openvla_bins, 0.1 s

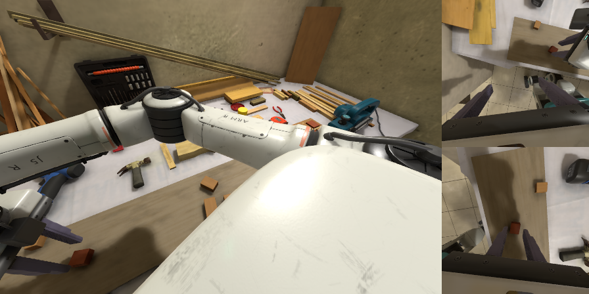R -336 233 321, 0 70 71, -17 -70 69, 42. L -415 268 66, 0 70 72, 68 -52 51, 128. Base. Camera 460, 0 -70 -71

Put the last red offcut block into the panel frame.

128 131 131 128 128 128 83 128 128 128 128 128 128 255 128 128 128
